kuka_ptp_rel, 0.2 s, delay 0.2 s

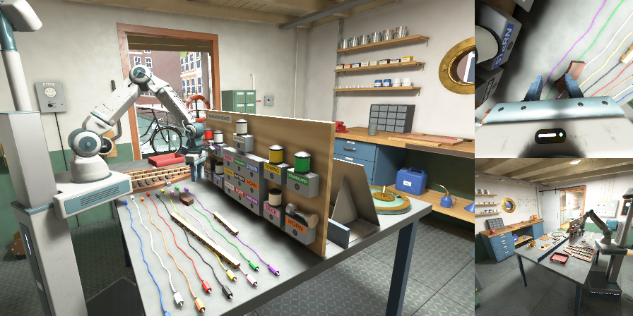R joints 17 41 -43 113 41 43 -7, 356 -357 968, -1 1 -100, -98 -21 1, 45. Torso joints 611. Base. Camera -473 -1106 1348, 82 51 -25, 53 -85 -2

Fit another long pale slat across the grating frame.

PTP_REL {A1 6.12, A2 1.59, A3 -1.14, A4 -1.88, A5 1.21, A6 1.77, A7 -0.57}
